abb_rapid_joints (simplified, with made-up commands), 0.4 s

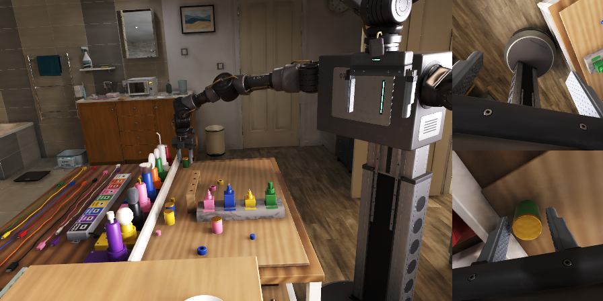R joints 83 64 -130 36 -57 33 -149, 398 -780 45, 0 0 -100, -68 74 0, 48. L joints 152 32 -118 127 -65 46 -164, 380 220 433, 0 0 -100, 23 -97 0, 110. Torso joints 765. Base. Camera 1038 647 580, -50 -81 -30, -84 54 -5
T_ROB_R: MoveAbsJ [83.3,64.2,-129.6,36.1,-56.5,33.1,-149.3], v10, fine, tool0;
T_ROB_R: g_MoveTo 47.5;
T_ROB_L: MoveAbsJ [152.4,31.6,-118.2,126.7,-64.7,45.8,-164.2], v10, fine, tool0;
T_ROB_L: g_MoveTo 110.0;
Set_torso [765.2];
Set_base [0.0,0.0,0.0];

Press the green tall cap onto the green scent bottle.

T_ROB_R: MoveAbsJ [82.5,63.7,-129.8,35.2,-55.9,34.0,-149.1], v10, fine, tool0;
T_ROB_R: g_MoveTo 7.6;
T_ROB_L: MoveAbsJ [152.3,31.5,-118.2,126.7,-64.7,45.8,-164.2], v10, fine, tool0;
Set_base [0.1,0.0,0.0];
